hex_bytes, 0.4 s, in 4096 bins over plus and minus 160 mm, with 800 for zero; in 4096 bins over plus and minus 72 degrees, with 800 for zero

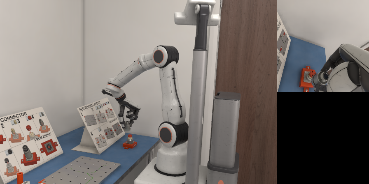R -56 462 1641, -2 100 0, 72 1 70, 18, tips 21 39 176, 21 94 178, 9 63 89, -15 60 80, -31 59 72. Base. Camera 614, 0 15 99, 100 -3 0

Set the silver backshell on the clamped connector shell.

8899A07EB7FA7FE8F6FA9800800800800800800800800800800800800800800800800800800
